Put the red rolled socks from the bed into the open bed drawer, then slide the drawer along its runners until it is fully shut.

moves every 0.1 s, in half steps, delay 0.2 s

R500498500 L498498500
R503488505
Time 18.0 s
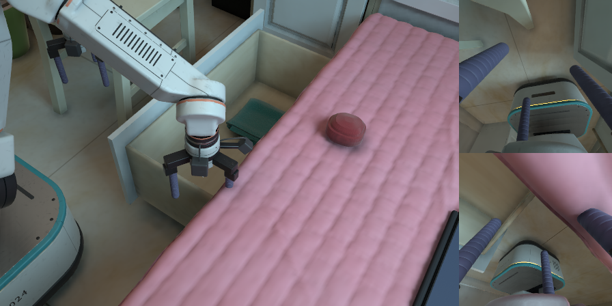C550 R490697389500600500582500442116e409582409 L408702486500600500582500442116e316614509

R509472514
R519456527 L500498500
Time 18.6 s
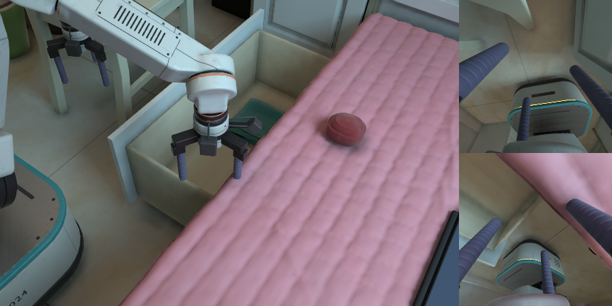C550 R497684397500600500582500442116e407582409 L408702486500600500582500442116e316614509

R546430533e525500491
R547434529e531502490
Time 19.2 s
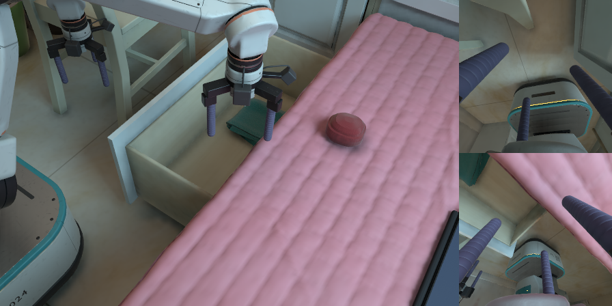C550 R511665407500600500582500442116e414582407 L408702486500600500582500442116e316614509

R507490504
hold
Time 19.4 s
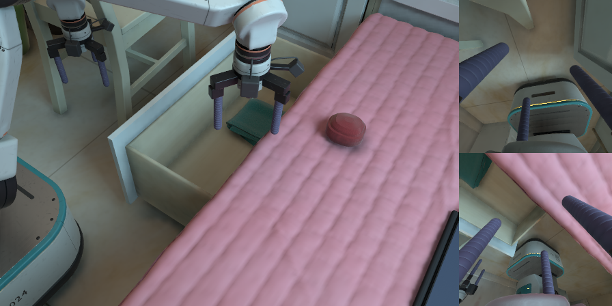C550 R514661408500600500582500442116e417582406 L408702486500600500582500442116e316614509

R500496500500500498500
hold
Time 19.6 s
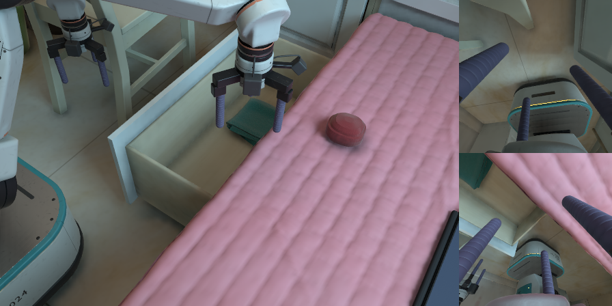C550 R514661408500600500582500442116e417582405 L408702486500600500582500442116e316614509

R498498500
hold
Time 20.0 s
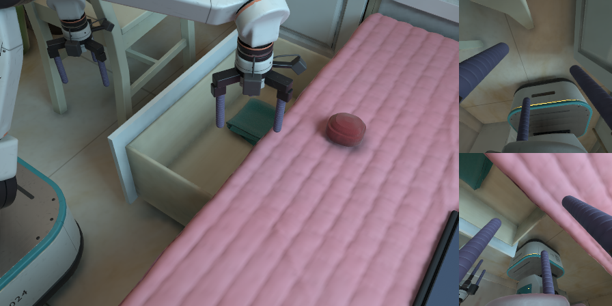C550 R514661408500600500582500442116e417582406 L408702486500600500582500442116e316614509

R561496503502500492500
R581498506503500488500
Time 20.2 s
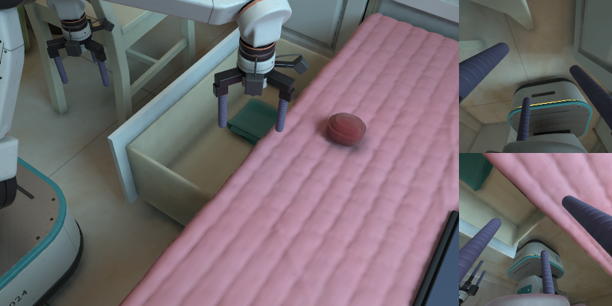C550 R518661408502600500582499442116e420583405 L408702486500600500582500442116e316614509

R593496506505500487500e566532496
R599496508505500487500
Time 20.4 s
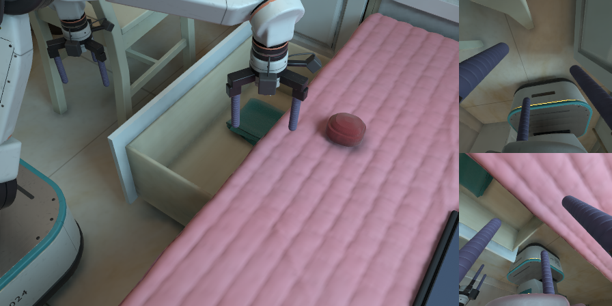C550 R524661409504600501582497442116e422584405 L408702486500600500582500442116e316614509

R601496508503500484500
R601496508503500484500
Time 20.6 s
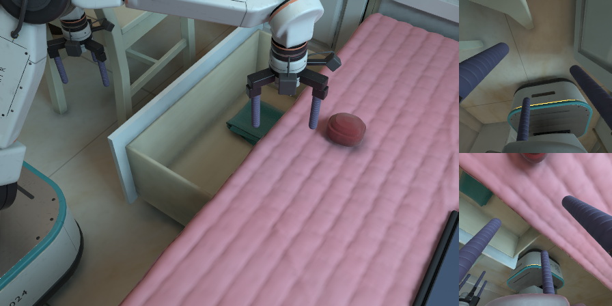C550 R535661409508600503581495442116e430587404 L408702486500600500582500442116e316614509

R599496508503500484500
R593496506505500487500
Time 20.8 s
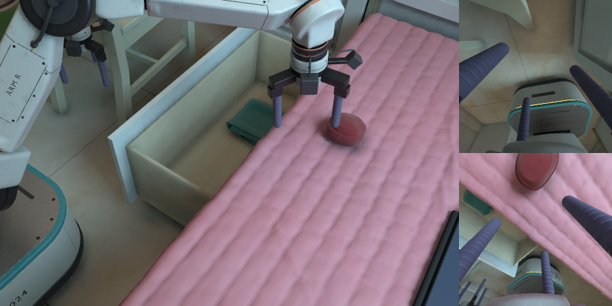C550 R547661410514599503581491442116e438591402 L408702486500600500582500442116e316614509

R574494506505500489500
R550496505502500490500
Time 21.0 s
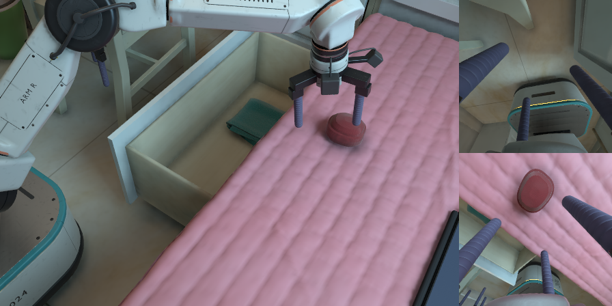C550 R558661411518598505581488442116e446596400 L408702486500600500582500442116e316614509

R530494505502500492500
R514496501
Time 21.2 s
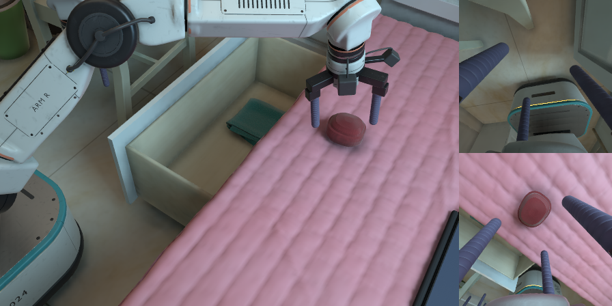C550 R565661411521598506580486442116e453601397 L408702486500600500582500442116e316614509

hold
R500496502
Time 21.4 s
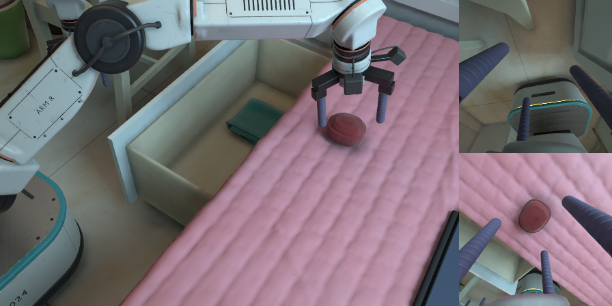C550 R568661412523597506580485442116e456604396 L408702486500600500582500442116e315614509

hold
hold
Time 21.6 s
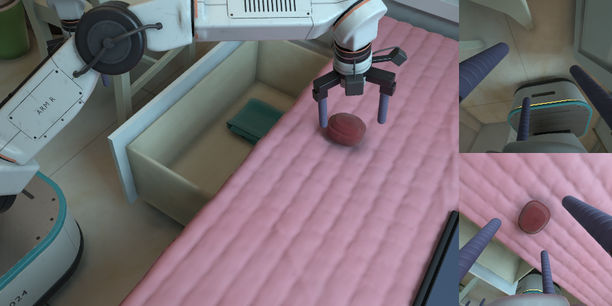C550 R568661412523597506580485442116e456604396 L408702486500600500582500442116e316614509

hold
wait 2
R496494499
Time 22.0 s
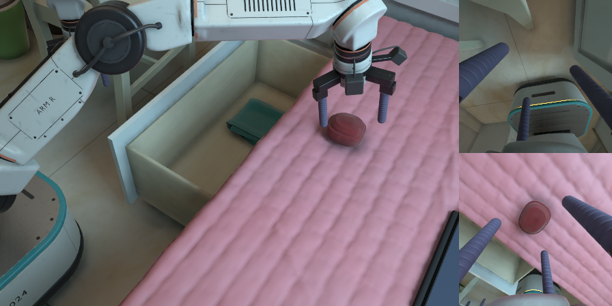C550 R568660412523597506580485442116e456604396 L408702486500600500582500442116e316614509

hold
hold
hold
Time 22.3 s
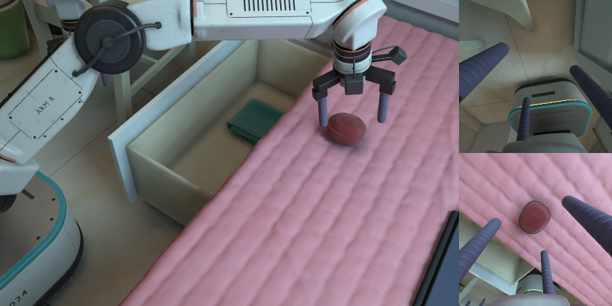C550 R568660412523597506580485442116e455604396 L408702486500600500582500442116e316614509

R500514502e501508513
R499532504e502512519
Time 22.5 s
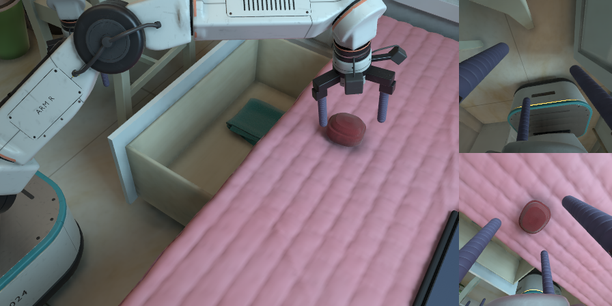C550 R568660412523597506580485442116e455604396 L408702486500600500582500442116e316614509

R501552506e504518519
R503560507
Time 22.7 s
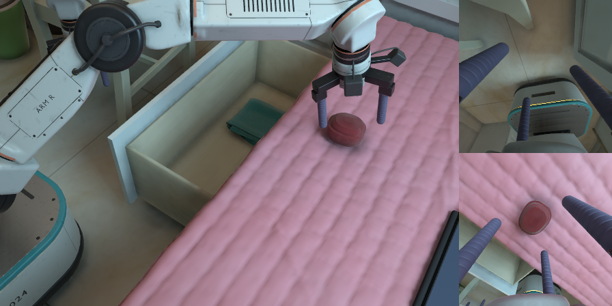C550 R568664412523597506580485442116e455604398 L408702486500600500582500442116e316614509

R505554507
R503544507
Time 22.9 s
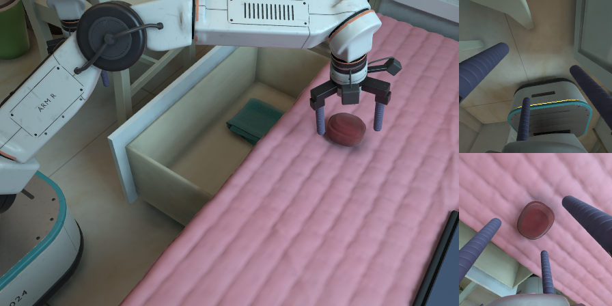C550 R569671413523597506580485442116e456606400 L408702486500600500582500442116e316614509

R503532505
R504524501500500498460
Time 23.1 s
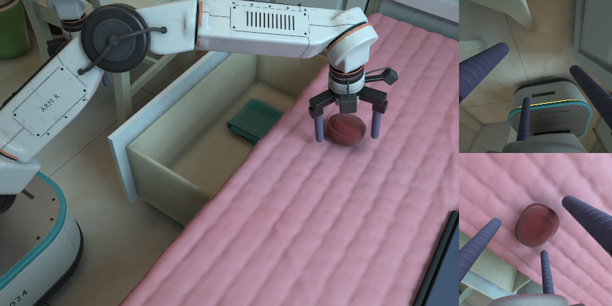C550 R569677414523597506580485442116e456608401 L408702486500600500582500442116e316614509

R502514498500500500460
R500504500500500500460
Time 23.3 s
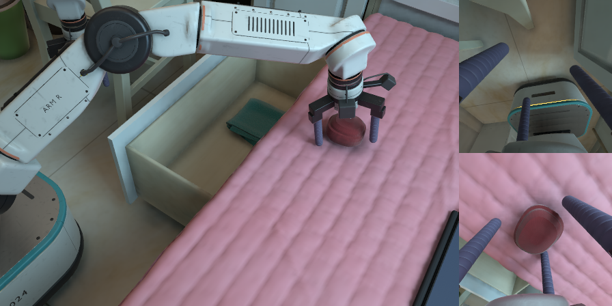C550 R570679414523597506580485442116e457609401 L408702486500600500582500442116e316614509

R500500500500500498460
R498496500500500500490
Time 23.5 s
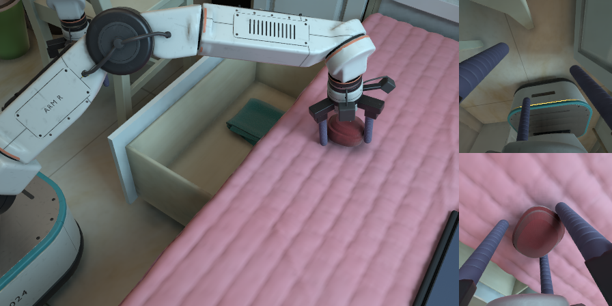C550 R570681414523597506580485442075e457610401 L408702486500600500582500442116e316614509

R498498500500500500490
R498500500500500500490
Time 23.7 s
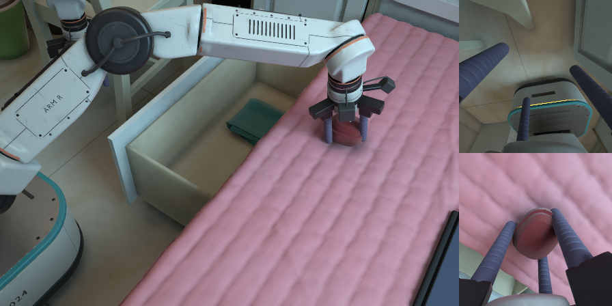C550 R570680414523597506580485442070e457609401 L408702486500600500582500442116e316614509

R498498500500500500490
R500500500500500500490
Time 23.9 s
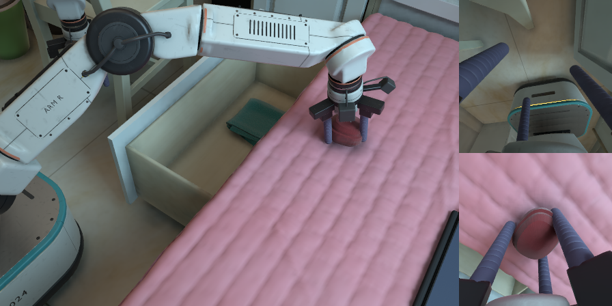C550 R570680414524597506580485442069e457609402 L408702486500600500582500442116e316614509

R498498500500500500490
R498498500500500500490
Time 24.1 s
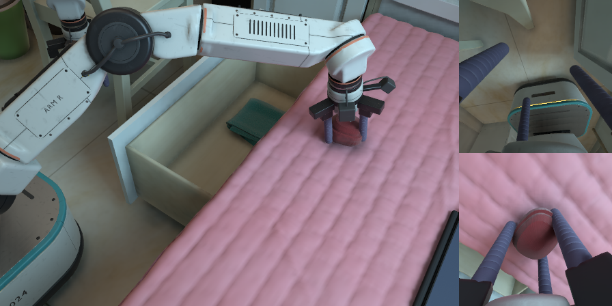C550 R570680414523597506580484442067e457610402 L408702486500600500582500442116e316614509

R498500500500500500490
hold
R498498500500500500490
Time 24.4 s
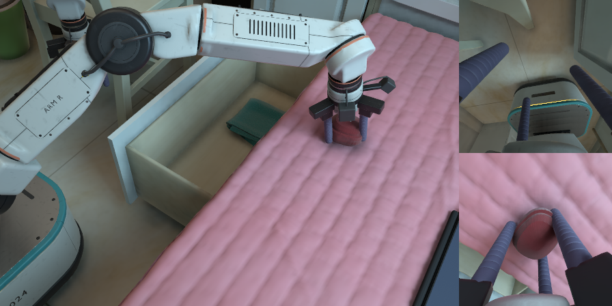C550 R570680414523597506580484442067e457609402 L408702486500600500582500442116e316614509

R498500500500500500490
R498500500500500500490
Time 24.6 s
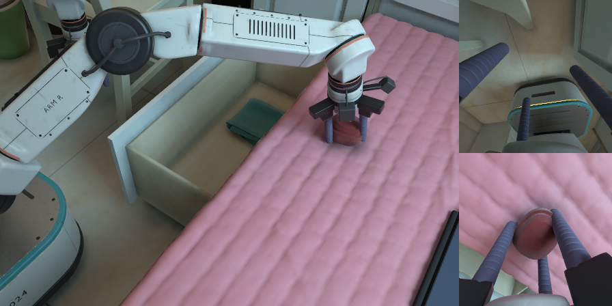C550 R570680414524597506580484442066e457609402 L408702486500600500582500442116e316614509

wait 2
R490478500
R481454502
R465434511e469470510
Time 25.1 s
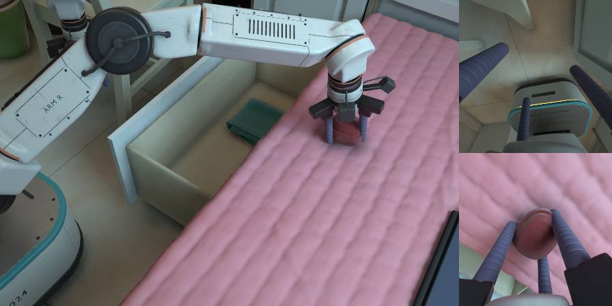C550 R570680414524597506580484442065e457609402 L408702486500600500582500442116e316614509

R448432521e454462521
R432450536e440460530
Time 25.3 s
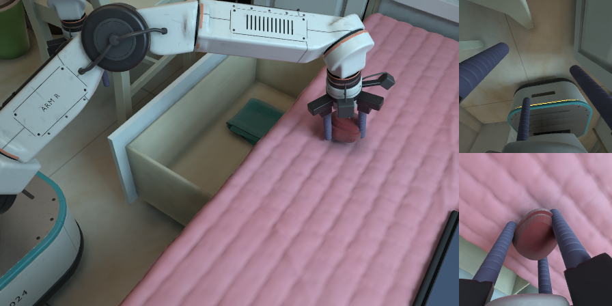C550 R567674415524597506580484442065e453604402 L408702486500600500582500442116e316614509

R422474548e432466538
R418490555e429472542
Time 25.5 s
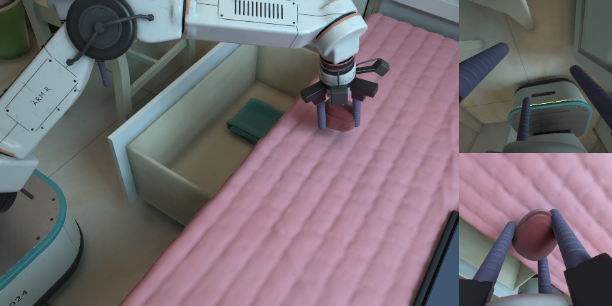C550 R563669417524597506580484442065e449602404 L408702486500600500582500442116e316614509

R415494559e429478542
R415496559e430484538
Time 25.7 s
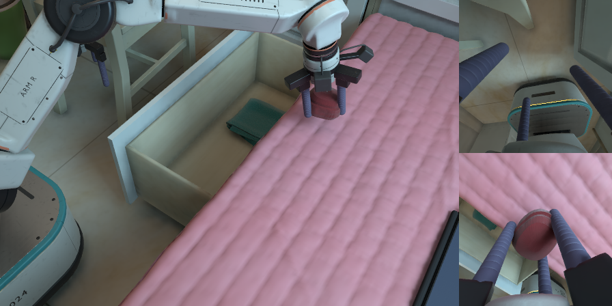C550 R554666422524597506580484442065e441597408 L408702486500600500582500442116e316614509

R417498557e431488534
R417504557e433492534
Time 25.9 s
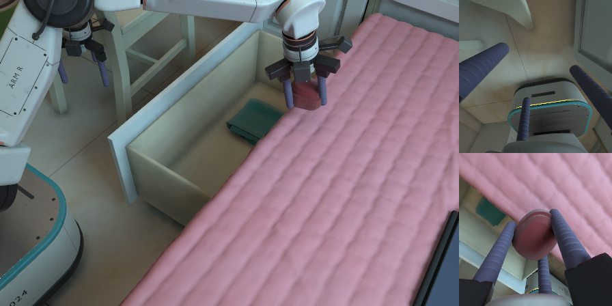C550 R543666430524597506580484442065e428593414 L408702486500600500582500442116e316614509

R417512557e433498534
R425530553
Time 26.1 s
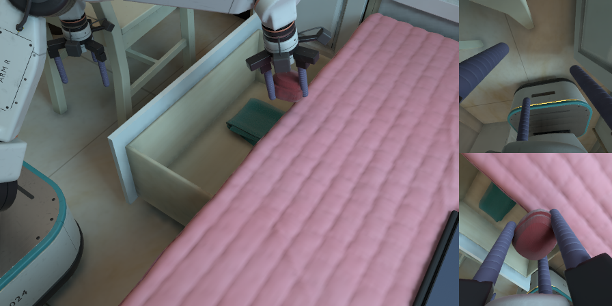C550 R536666435524597506580484442065e424592416 L408702486500600500582500442116e316614509

R434550547e461496512
R451570534e486488491
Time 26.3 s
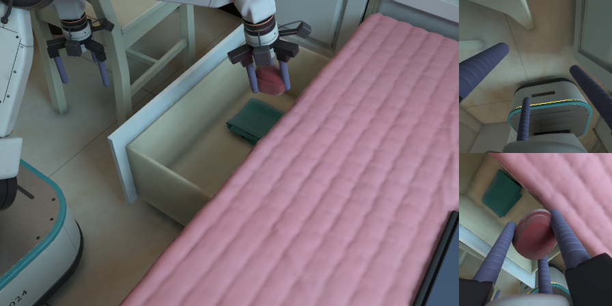C550 R525668443524597506580484442065e412592422 L408702486500600500582500442116e316614509

R466584523e507492487
R480594514e520506500
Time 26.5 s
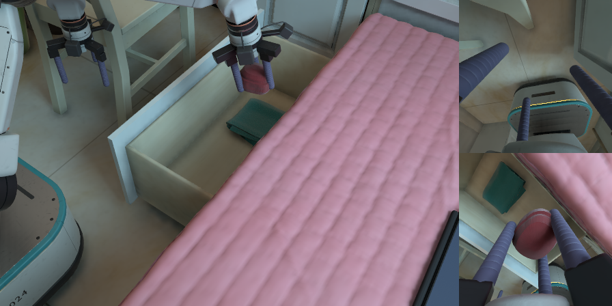C550 R519673447524597506580484442065e410591422 L408702486500600500582500442116e316614509

R490596506e525522516
R496596501e528530523
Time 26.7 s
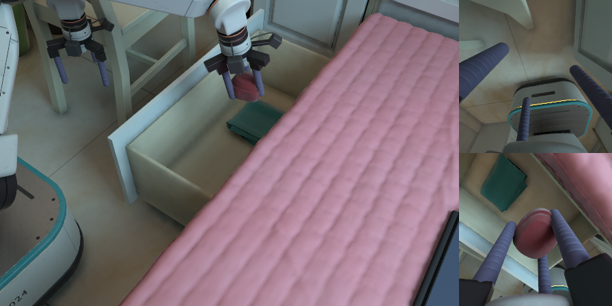C550 R515683450524597506580484442065e410590420 L408702486500600500582500442116e316614509

R498596498e530534523
R500596498e534536524
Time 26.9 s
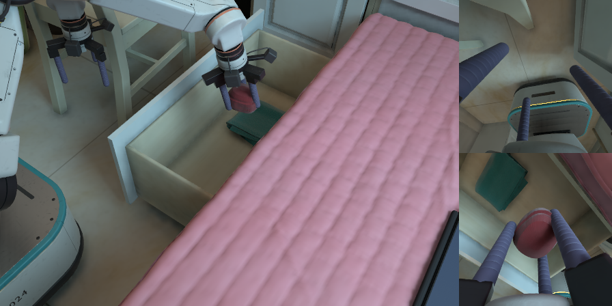C550 R514697451523597506580484442065e414594423 L408702486500600500582500442116e316614509

R500598500e538538523
R500596500e538542521
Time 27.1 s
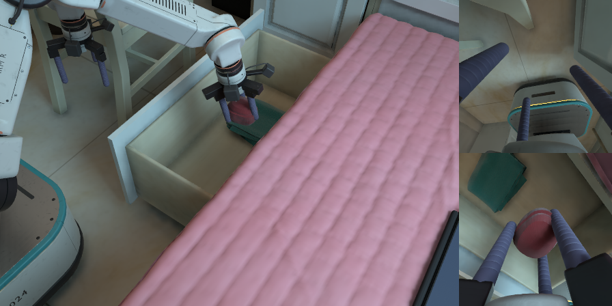C550 R514708450523597506580485442065e418598425 L408702486500600500582500442116e316614509

R498598498e539546519
R498598498e541548517
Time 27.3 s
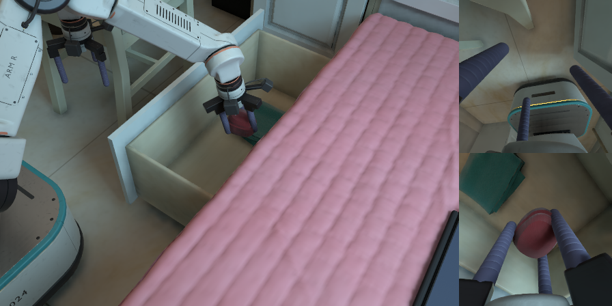C550 R514719451523597506580485442065e422602428 L408702486500600500582500442116e316614509

R500596500e544550516
R500596500e544554516
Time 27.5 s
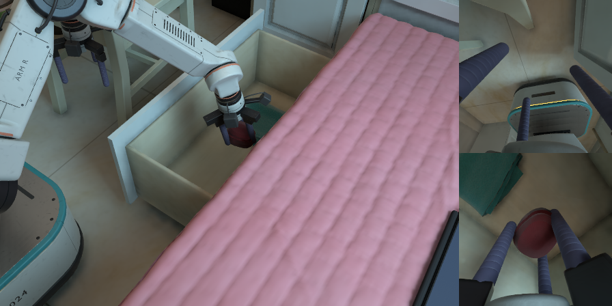C550 R514728450523597506580485442065e425605428 L408702486500600500582500442116e316614509

R500596502e542558514
R500590500e541560511
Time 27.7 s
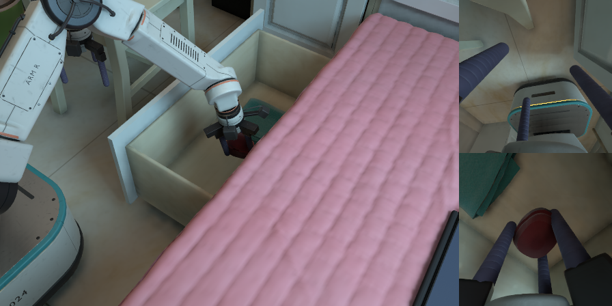C550 R514739450523597506580485442065e429610430 L408702486500600500582500442116e316614509

R500582500e535556508
R498564500e530546505
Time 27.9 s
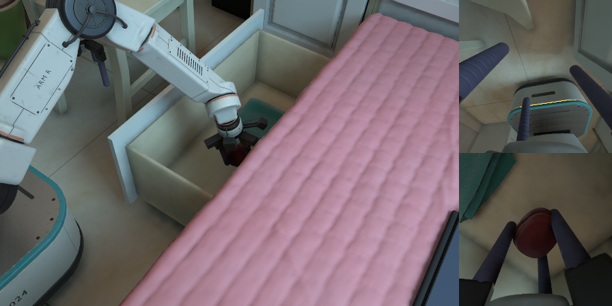C550 R514753450523597506580485442065e436620432 L408702486500600500582500442116e316614509

R498546500e522536503
R500532500e516530503
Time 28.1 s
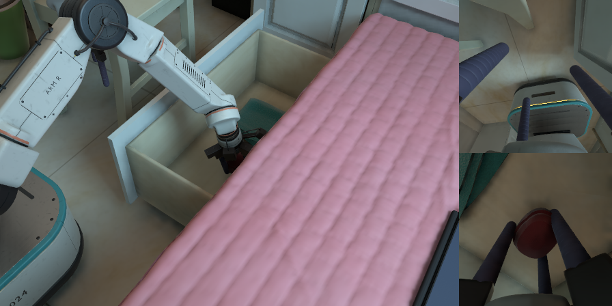C550 R514762450523597506580485442065e439625433 L408702486500600500582500442116e316614509

R500526502e512524503
R500512500e505516503
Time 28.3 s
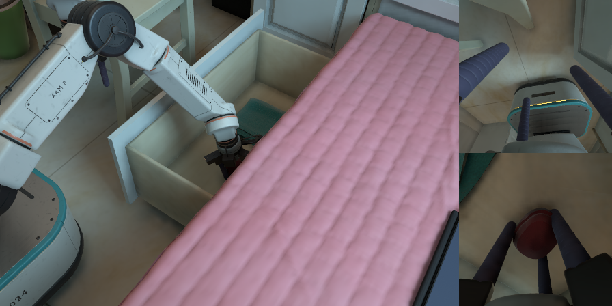C550 R514766450523597506580484442065e440626433 L408702486500600500582500442116e316614509

hold
hold
